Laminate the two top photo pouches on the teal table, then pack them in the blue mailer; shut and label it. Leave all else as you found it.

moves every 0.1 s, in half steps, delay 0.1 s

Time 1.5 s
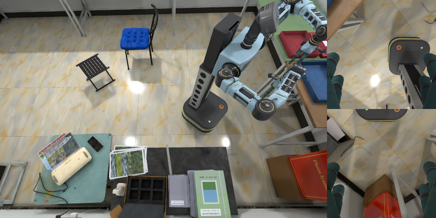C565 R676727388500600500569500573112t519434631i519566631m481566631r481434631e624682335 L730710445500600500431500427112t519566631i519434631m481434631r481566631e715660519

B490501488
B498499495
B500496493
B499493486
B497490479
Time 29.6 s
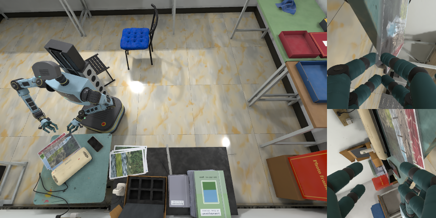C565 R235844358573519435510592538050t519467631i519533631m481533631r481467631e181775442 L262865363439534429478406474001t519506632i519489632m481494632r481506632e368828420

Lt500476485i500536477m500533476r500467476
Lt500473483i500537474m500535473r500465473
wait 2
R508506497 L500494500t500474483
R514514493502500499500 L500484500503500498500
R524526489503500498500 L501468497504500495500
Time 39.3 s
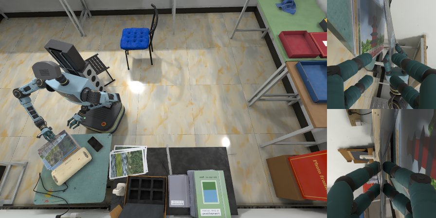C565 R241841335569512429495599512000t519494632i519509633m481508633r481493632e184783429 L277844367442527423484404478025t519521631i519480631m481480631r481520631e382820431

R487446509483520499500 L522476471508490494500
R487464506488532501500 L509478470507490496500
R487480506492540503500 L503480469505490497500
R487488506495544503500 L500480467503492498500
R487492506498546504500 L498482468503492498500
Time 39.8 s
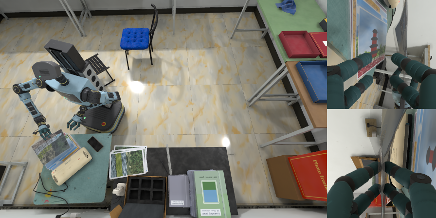C565 R237832336554505416496600503000t519494632i519509633m481508633r481493632e183782438 L281840361449533421482406472025t519521631i519480631m481480631r481520631e379820433

R489494505499548506500 L497482466503492498500
R489496505499548506500 L497482466503492498500
R488498503500548507500 L498482465505492497500
R488498503500548507500 L500482467506494498500
R487496502500550507500 L498482468506494498500
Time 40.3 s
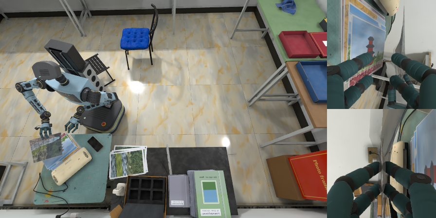C565 R234831337524505403493600504000t519494632i519509633m481508633r481493632e184786441 L280836354454537419482407468025t519521631i519480631m481480631r481520631e373823432

R487496502500550507500 L497480466503494498500
R487496502500550507500 L497480466503492498500
R489496502499548506500 L497482466503492498500
R489496502499548506500e523548470 L498482468503492498500
R489494502499548506500e527550465 L497484471503494498500
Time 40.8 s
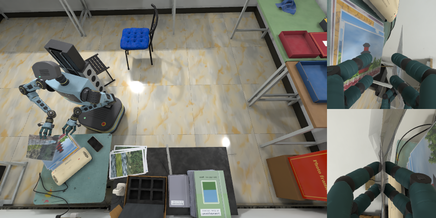C565 R230830337489505401491599506000t519494632i519509633m481508633r481493632e188794438 L279833347459540418482408464025t519521631i519480631m481480631r481520631e366825429

R488494501499548506500 L499486477503496498500
R491494501499544506500 L499490484
R494496502499536506500 L500494493503498501500
R496496501498526504500
hold
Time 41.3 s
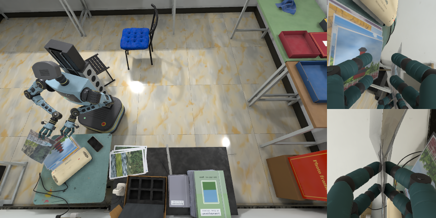C565 R227830337460504408489599509000t518494632i519509633m481508633r481493632e193803432 L279831343462542418482409462025t519521631i519480631m481480631r481520631e363826428

hold
hold
R501498502
hold
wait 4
B498506497
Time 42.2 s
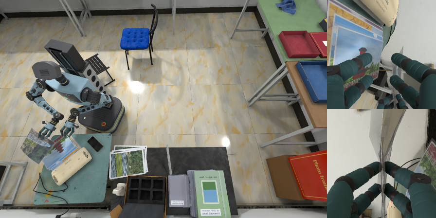C565 R227829337456503410489599509000t518494632i519509633m481508633r481493632e194804432 L279831343462543418482409461025t519521631i519480631m481480631r481520631e362826428

B495519491
L504498499498500501500 B492534485
B490545480
B488552477
B487553476
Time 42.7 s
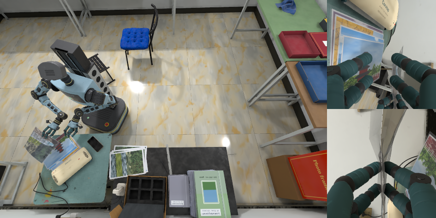C565 R238829340452503413490599509000t518494632i519509633m481508633r481493632e214804437 L291830343458542420480409463025t519521631i519480631m481480631r481520631e382826423

B488549478
B491540482
B494527488
B497512494
R498500501500500500500
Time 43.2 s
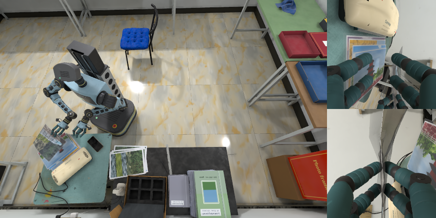C565 R254829343446503416490599510000t518494632i519509633m481508633r481493632e233804441 L307830342452542423478409464025t519521631i519480631m481480631r481520631e400826417

hold
hold
hold
hold
hold
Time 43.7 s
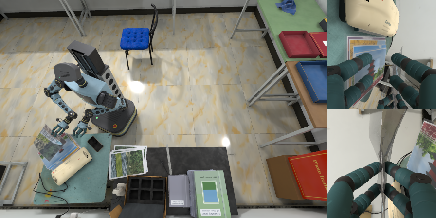C565 R254829343446503416490599510000t518494632i519509633m481508633r481493632e233804441 L306830342452542423478409464025t519521631i519480631m481480631r481520631e399826417

hold
Le507506481
Le513514462
R503500501 Le516516451
R508508497502502503500 L503498501500498500500
R515518497504506507500 L502494499502496499500
R526536492508510512500 L502490499502494499500
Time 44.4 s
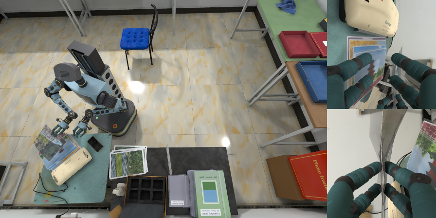C565 R254830343445503416489599511000t518494632i519509633m481508633r481493632e234805440 L306830342453542422478409464025t519521631i519480631m481480631r481520631e401828411

R536552488510514515500 L504486499504492499500
R542560484513514516500 L506482498504490499500
R542558484512514514500 L506482498503490498500
R536550486509510511500 L503484498503492498500
R527540487 L502490499502494499500
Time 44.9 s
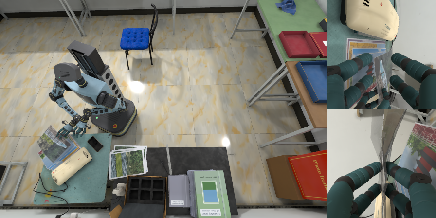C565 R261841340437503422481596519000t518494632i519509633m481508633r481493632e244815432 L307828342458545421479410461025t519521631i519480631m481480631r481520631e397828412

R518526488
R512516492 L503496501
R507508496 L503498501500498500500
hold
hold
